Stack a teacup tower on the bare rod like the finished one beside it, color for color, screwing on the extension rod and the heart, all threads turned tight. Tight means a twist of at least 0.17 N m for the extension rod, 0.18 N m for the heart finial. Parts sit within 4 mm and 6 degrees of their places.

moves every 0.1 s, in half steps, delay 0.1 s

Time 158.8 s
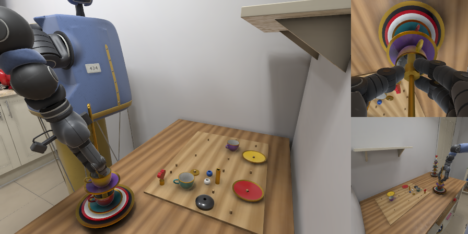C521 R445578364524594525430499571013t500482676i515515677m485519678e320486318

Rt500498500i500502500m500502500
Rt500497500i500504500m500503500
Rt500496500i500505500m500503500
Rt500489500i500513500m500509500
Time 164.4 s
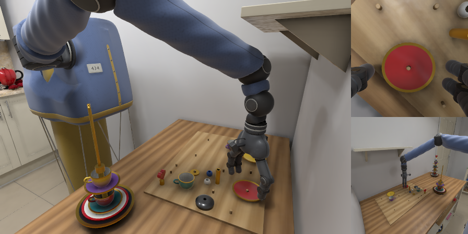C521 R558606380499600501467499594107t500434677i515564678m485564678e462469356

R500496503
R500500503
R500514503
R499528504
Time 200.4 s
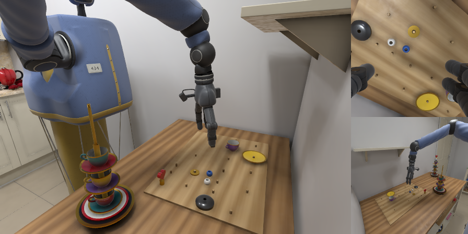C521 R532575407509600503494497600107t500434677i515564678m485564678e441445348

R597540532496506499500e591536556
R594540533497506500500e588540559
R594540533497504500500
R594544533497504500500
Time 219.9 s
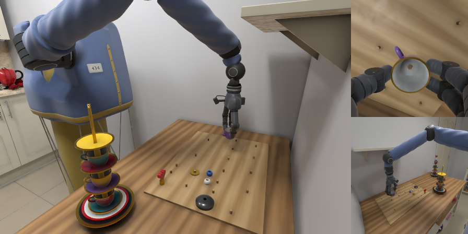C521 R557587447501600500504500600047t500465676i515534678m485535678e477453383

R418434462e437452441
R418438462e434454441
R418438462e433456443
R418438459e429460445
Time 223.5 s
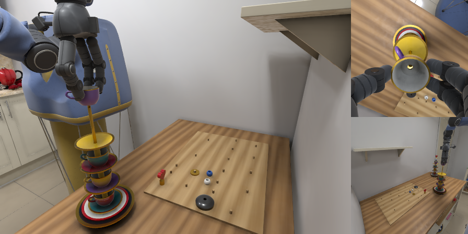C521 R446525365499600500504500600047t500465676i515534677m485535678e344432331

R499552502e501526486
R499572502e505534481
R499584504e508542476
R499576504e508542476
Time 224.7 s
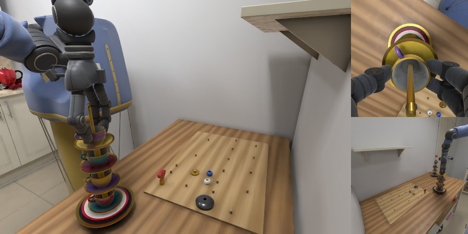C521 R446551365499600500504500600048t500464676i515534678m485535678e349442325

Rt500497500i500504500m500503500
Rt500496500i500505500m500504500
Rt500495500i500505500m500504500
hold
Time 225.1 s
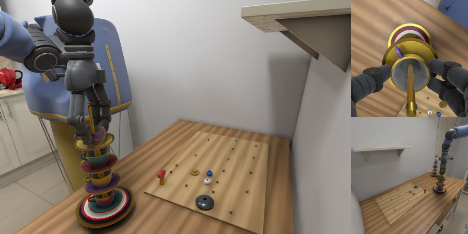C521 R446551365499600500504500600056t500460676i515538678m485539678e349442325

Rm500502500
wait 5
R499496504
hold
hold
hold
Rt500497501i500503501m500503501
Rt500485504i500515503m500515503
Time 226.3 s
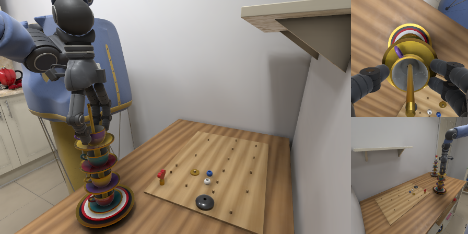C521 R446551365499600500504500600062t500457676i515541678m485541678e349442325

Rt500472505i500529504m500526504
Rt500459500i500542500m500540500
Rt500468497i500531498m500536497
Rt500481496i500519497m500523496
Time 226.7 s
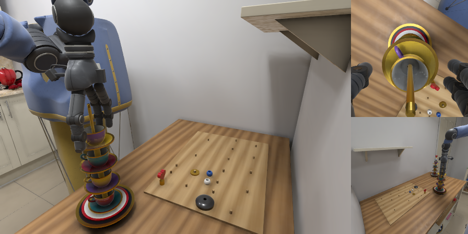C521 R446551365499600500504500600148t500414679i515584680m485585680e349442325

Rt500491497i500509497
Rt500494498
Ri500503499
Rt500499500
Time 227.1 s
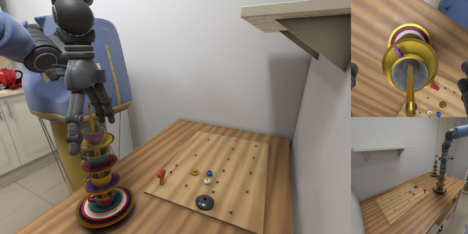C521 R446551365499600500504500600152t500407676i515590678m485590678e349442325

R499484504
R499460504
R518446496500496500500
R551450484500490500500e529470512
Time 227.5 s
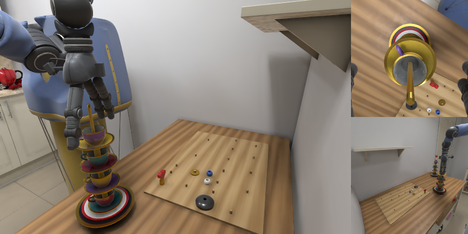C521 R447544365500600500503500600152t500408677i515591678m485590678e348439326

R578474475500488500500t500508500i500491500m500492500e557468512
R593504471500486500500t500512500i500488500m500488500e578482505
R594532477500484500500t500511500i500488500m500489500e587498499
R591550485498482499500t500509499i500489499m500490499e589510496
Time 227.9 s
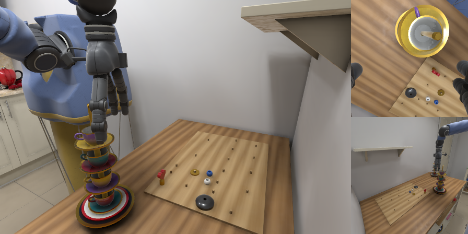C521 R466544359498600501492499600137t500419677i515579678m485579679e365434328

R585562492498480496500t500507500i500489500m500490500e585518495
R578568500500480497500t500506500i500488500m500489500e585522495
R573574507500480497500t500506500i500488500m500489500e586528496
R571578513500480497500t500507500i500488500m500489500e585534498
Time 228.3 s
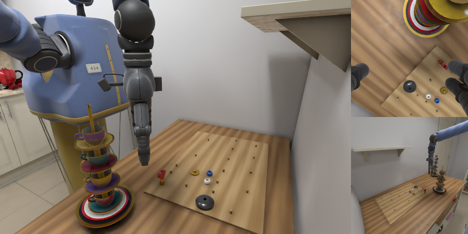C521 R483559358498600501477499597115t500428677i515564678m485566678e386437328

R569580519498480496500t500508500i500488500m500489500e584538500
R567582522498478496500t500508500i500488500m500489500e583542501
R564584525500478497500t500509500i500488498m500489500e582542503
R560584527500480497500t500509500i500488493m500488497e582546506
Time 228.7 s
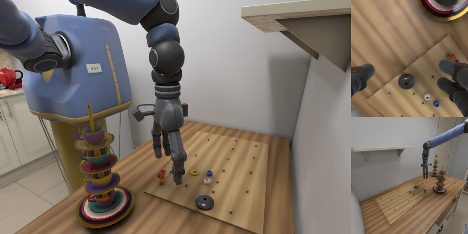C521 R498577362499600500462499593091t500437677i515550678m485553678e405444330

R560584527500482497500t500509499i500488487m500488491e582550508
R561584530500482497500t500509500i500493491m500488486e583554511
R561582530500484497500t500509499i500496492m500495492e580554514
R559578526500486497500t500512492i500497494m500496493e573560514
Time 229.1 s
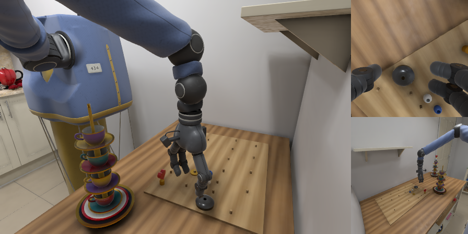C521 R512596367499600500450499587067t500449677i515538666m485538666e424453334

R552568521500488497500t500512487m500497494e556574503
R539552515500490497500t500511484e535580491
R524530508t500506497i500498499m500499498e514558488
R509512505t500498503i500500499e503530492
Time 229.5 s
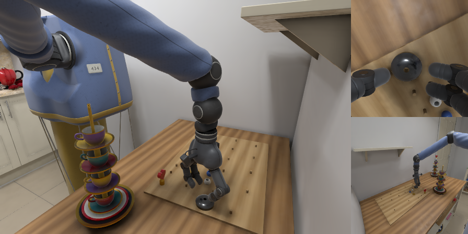C521 R521607370500600500444499583049t500463662i515535661m485534661e433467334

Rt500500499
Rt500501498i500499500m500499500
R499496504t500503498i500498500m500497499
R500506503t500501497i500501501m500501500
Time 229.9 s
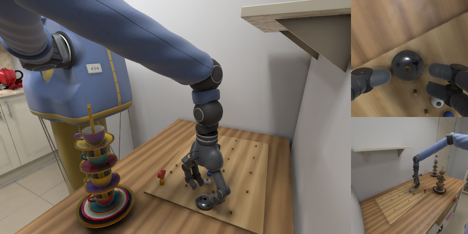C521 R521608370500600500444500583048t500463663i515534660m485534661e433467333

R501524498i500501500m500501500
R501532498t500500497
R500528500500498500500
R499520502
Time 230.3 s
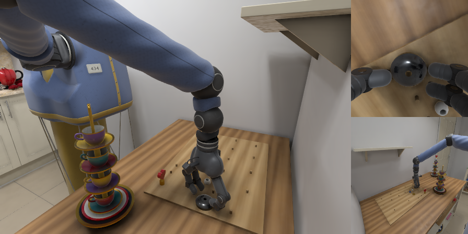C521 R521614370500600500444500583048t500464659i515535661m485534661e435471333

R500512503500500500500
R500508503
hold
hold
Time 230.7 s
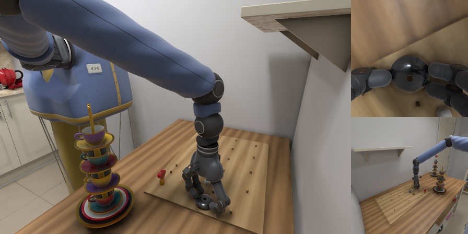C521 R521616369500600501444499583048t500464659i515534660m485534661e435473333

Ri500496499m500496499
Ri500495499
hold
Rt500503499i500499499m500499499
Rt500506499i500498499m500497499
Rt500509497i500495498m500495498
Rm500494498
Ri500494498
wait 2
R498486503
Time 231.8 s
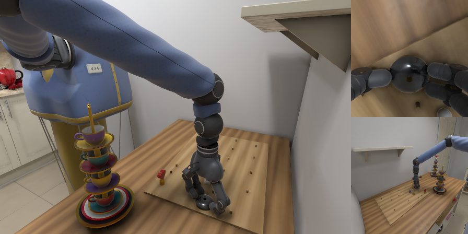C521 R521616369500600501444499583047t500464659i515533660m485533660e435473333

R498476503
R500470503
R500468503
R496454502e493476502
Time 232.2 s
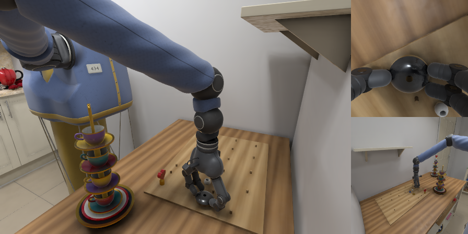C521 R521611370500600501444499583047t500464659i515533660m485533660e434470333

R488440503e478462498
R470422502e461454492
R456410501e444450487
R445404503e435450485
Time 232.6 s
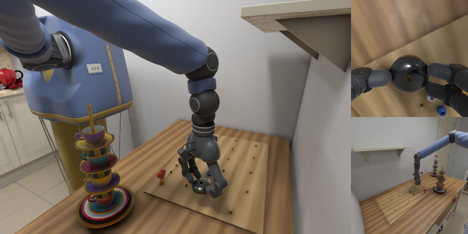C521 R516596369501600500444500583047t500464659i515533660m485533660e425460332

R436406501e431454484
R434410500e427454486
R433412501e425454489
R430412501
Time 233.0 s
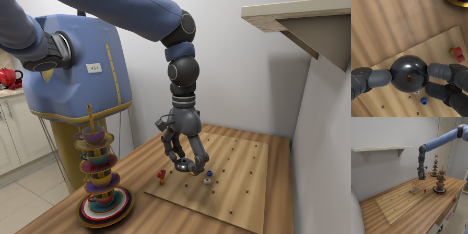C521 R502577369501600500444500583047t500464659i515533660m485533660e408449329

R429412500
R429412500
R432412500e420466496
R433412501e420464501
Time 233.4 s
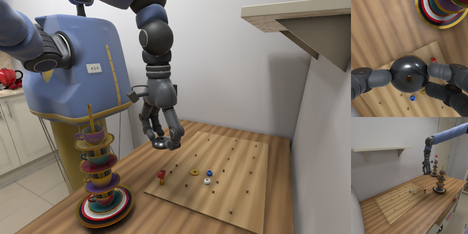C521 R486558368501600500444500583047t500464659i515533660m485533660e390441327

R432410500e419470503
R432410500e419476503
R432412500e419478503
R427418499e416484503
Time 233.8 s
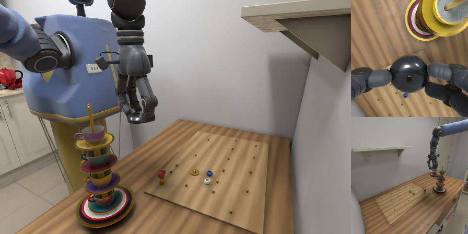C521 R472539368501600500444500583047t500464659i515533660m485533660e371435328

R419426500e414492503
R410446498e408508497
R408466497e410518495
R423486498e426518498
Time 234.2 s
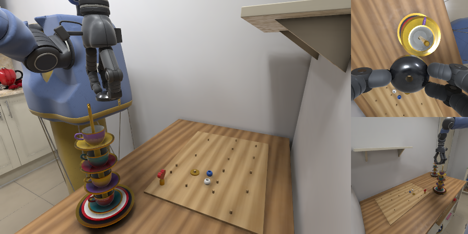C521 R451528366501600500444500583047t500464659i515533660m485533660e351435328

R444500500e446512501
R473502502e472506501
R492498504500500503500
R500498503
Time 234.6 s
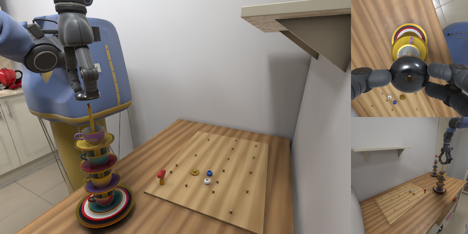C521 R446528366500600500444500583047t500464659i515533660m485533660e344436328

hold
hold
hold
R498496503
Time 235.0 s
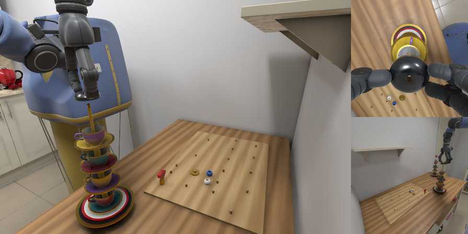C521 R445528366500600501444499583047t500464659i515533660m485533660e344436328

hold
R499496504
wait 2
R498506503e493502499
R499514502e490496503
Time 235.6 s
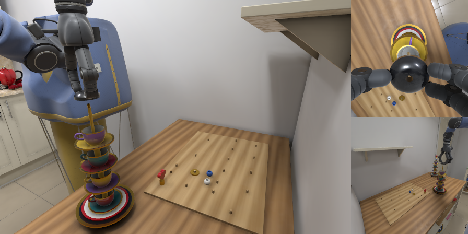C521 R445529366500600501444499583047t500464659i515533660m485533660e344436329

R500514503e490496503
R500512503498500499500e492500501
R499512504e492506497
R499516504e496514492
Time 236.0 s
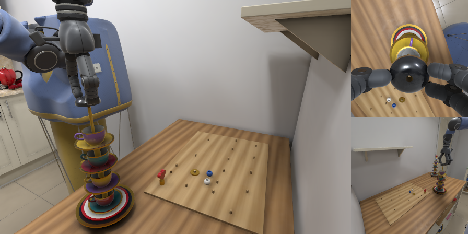C521 R445533366500600500444500583047t500464659i515533660m485533660e344434330

R499534504e500522487
R500552503e504530482
R500558503e505534481
R498554503e504532482
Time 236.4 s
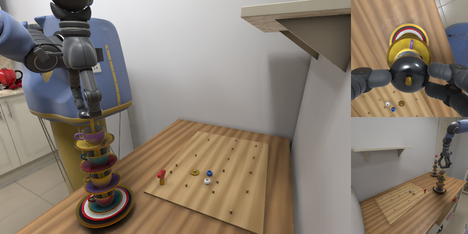C521 R445543366500600500444500583047t500464659i515533660m485533660e346438327

R499536504e500524487
R499520504e497518490
R499508504e495512493
Rt500507498i500495499m500495499e492506497
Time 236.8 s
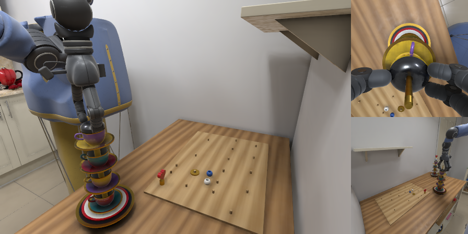C521 R445549366500600500444500583047t500464659i515533660m485533660e347441325

Rt500502499i500498499m500498499
Rt500499501i500501500m500501500
Rt500498503i500502501m500502501
Rt500497505i500504504m500504503
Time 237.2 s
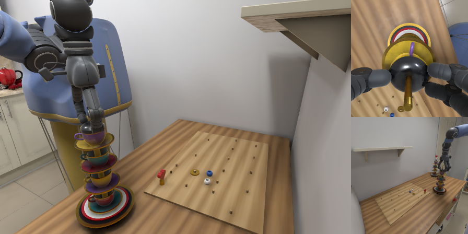C521 R445549366500600500444500583049t500463660i515534660m485534661e347440326

hold
Rt500497503
Rt500499501
hold
Rt500502497i500501501m500502502
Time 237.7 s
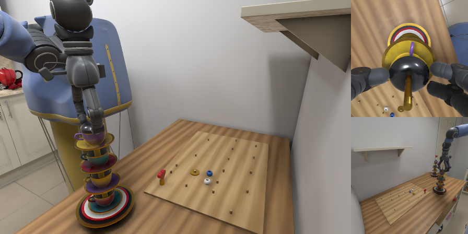C521 R445549366500600500444500583055t500459665i515537664m485537663e347441326

Rt500501499
Rm500501502
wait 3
R500498503
hold
hold
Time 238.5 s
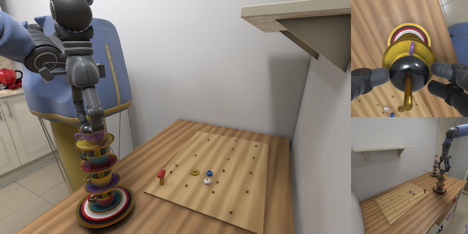C521 R445549366500600500444500583056t500460664i515539665m485538666e347440326

hold
R500474503
R505452507
R530448521500506500500
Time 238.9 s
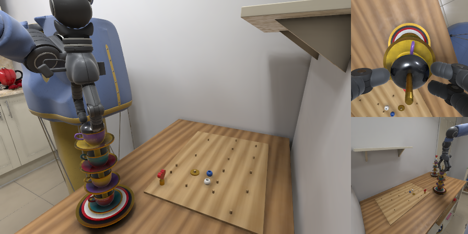C521 R446544366500600500444500583056t500460664i515539665m485538666e347439327

R557460537500510500500t500502497i500495495m500496494e556458516
R574488548500514500500t500505495i500494495m500495495e582460516
R578516553500516500500i500495496m500495496e594476510
R573542552500516500500t500503497i500496499m500496499e599496504
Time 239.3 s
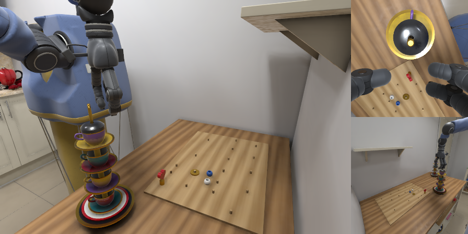C521 R460542375500600500452500588046t500465660i515533660m485534661e365429331

R566556549501518498500e596508501
R561562545501520498500t500501500e590518499
R560566544501520498500t500502500e591526497
R559572541500520497500t500499501m500499499e590532499
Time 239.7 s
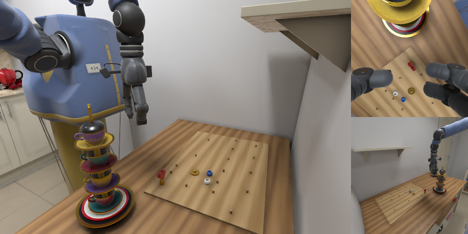C521 R474555385499600500465499594042t500466659i515531660m485531660e388431332

R559574538500520497500t500502500e588536501
R557574537501520498500e587544499
R557574534501520498500e586548501
R558576533501520496500e583548507
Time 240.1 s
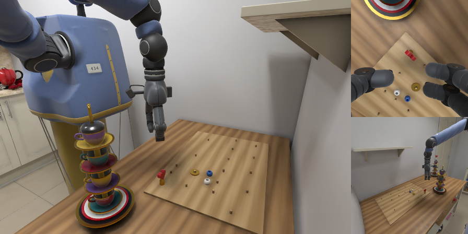C521 R487572392498600500479499598040t500468659i515530660m485530660e409438334

R559576531500520497500e582550508
R559574531500520497500e583552514
R561574532500520497500
R562574531500518497500
